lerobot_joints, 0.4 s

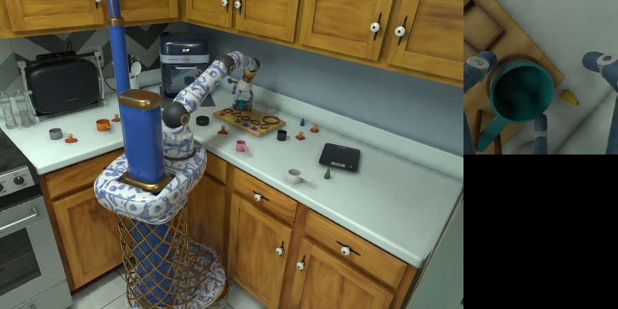R joints 17 57 16 53 11 61 -11, 725 -14 82, 23 36 -90, 97 -8 21, 103, tips 0 -60 147, 51 29 147, -52 30 147. Torso joints 580. Base. Camera -1049 -700 795, 81 32 -50, 40 -92 4
{"j1.pos": 16.8, "j2.pos": 57.2, "j3.pos": 16.0, "j4.pos": 52.9, "j5.pos": 11.2, "j6.pos": 61.3, "j7.pos": -11.3, "grip.pos": 72, "thumb_x.pos": 0.0, "thumb_y.pos": -60.1, "thumb_z.pos": 146.8, "index_x.pos": 50.6, "index_y.pos": 28.9, "index_z.pos": 146.9, "middle_x.pos": -51.7, "middle_y.pos": 30.1, "middle_z.pos": 146.9, "t1.pos": 579.6, "forward.pos": 0.0, "left.pos": 0.0, "turn_left.pos": 0.0}

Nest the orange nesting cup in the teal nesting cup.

{"j1.pos": 16.7, "j2.pos": 54.2, "j3.pos": 16.2, "j4.pos": 55.5, "j5.pos": 11.4, "j6.pos": 61.4, "j7.pos": -10.5, "grip.pos": 66, "thumb_x.pos": 0.0, "thumb_y.pos": -55.1, "thumb_z.pos": 146.8, "index_x.pos": 46.6, "index_y.pos": 26.9, "index_z.pos": 146.9, "middle_x.pos": -47.7, "middle_y.pos": 28.1, "middle_z.pos": 146.9, "t1.pos": 579.6, "forward.pos": 0.0, "left.pos": 0.0, "turn_left.pos": 0.0}
